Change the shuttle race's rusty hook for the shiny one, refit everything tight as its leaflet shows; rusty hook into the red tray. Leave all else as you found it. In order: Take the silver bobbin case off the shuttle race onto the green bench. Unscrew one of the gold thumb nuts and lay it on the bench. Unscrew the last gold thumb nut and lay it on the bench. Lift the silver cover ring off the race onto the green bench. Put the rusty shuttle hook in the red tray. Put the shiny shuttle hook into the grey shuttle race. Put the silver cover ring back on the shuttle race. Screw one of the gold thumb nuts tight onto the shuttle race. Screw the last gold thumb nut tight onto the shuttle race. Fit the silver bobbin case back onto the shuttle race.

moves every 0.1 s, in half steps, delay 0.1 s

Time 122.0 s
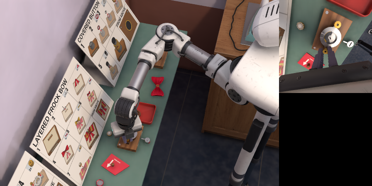C555 R481879463500600500598500522014e522814544

R501502502502624499500
R501502502500626500500
R501502502500626500500
R501502502502626499500
R503502500502624499500
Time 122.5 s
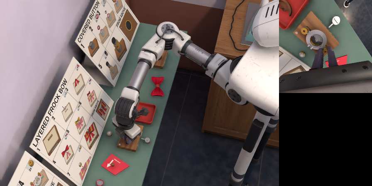C555 R481879463500600500562500422014e523812544

R503502500502624499500e500494500
R503502500502626499500
R503502500502626499500
R503502500502624499500
R503502500503624500500
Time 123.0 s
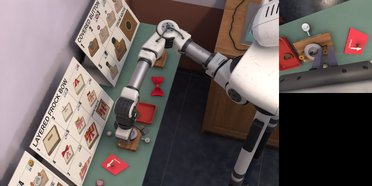C555 R481879463500600499466499406014e523809543

R503502500503624500500
R503502500502616499515
R502502499500576500507
R502502499500530500500
hold
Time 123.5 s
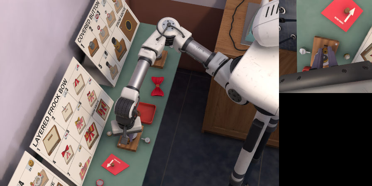C555 R481879463500600500401500487014e523805542

hold
hold
R500500500500500500500
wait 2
R498500501500450500500
R498500501500402500500e499522506
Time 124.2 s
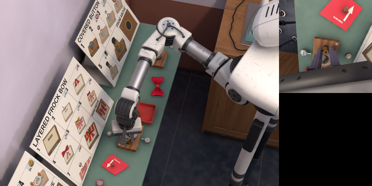C555 R482879463500600500401500489021e523805542

R500500500499378498500
R500500500499376498500
R500500500500376500500
R500500500500376500500
R500500500500376500500
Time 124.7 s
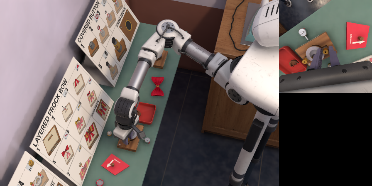C555 R481879463500600500456500410021e523809543

R500500500500376500500
R500500500499376498500
R500500500499376498500
R500500500499378498500
R502500499500378500500
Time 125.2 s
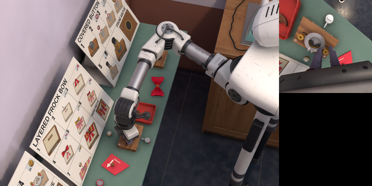C555 R481879463500600500561500421021e522812543

R500500500500376500500
R500500500499376498500e501518504
R498500501499376498500
R500500500499376498500
R500500500500376500500
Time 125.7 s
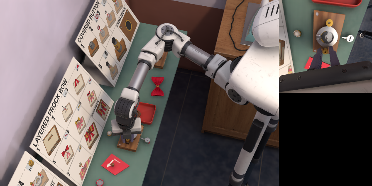C555 R481879463500600500598500518021e522815544

R500500500498376501500
R500500500499376498500
R500500500499376498500
R499498498500376500500
R500498500500386500479
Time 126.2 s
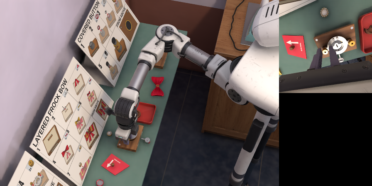C555 R481879463500600500527500596021e522816544

R500500500500426500500
hold
hold
R500500500500500500500
hold
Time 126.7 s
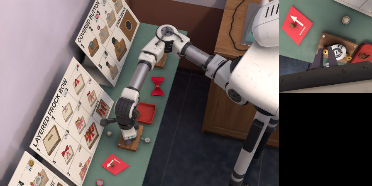C555 R481879463500600500473500596014e522817544

R500500500500508500500
R500500500500550500500
R500500500500594500500e500500500
R500500500500618500500
R500500500500622500500
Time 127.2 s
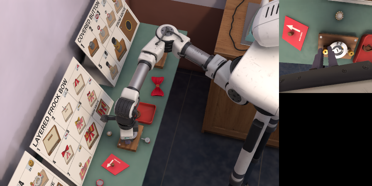C555 R481879463500600500506500600014e522817544

R500500500502624499500
R500500500502624499500
R500500500501624502500e501496502
R500500500501624502500
R500500500501624502500
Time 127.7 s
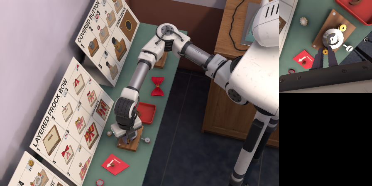C555 R481879463500600500592500540014e522815544

R500500500500624500500
R500500500500624500500
R500500500502624499500
R500500500502624499500
R500500500501624502500e501494502
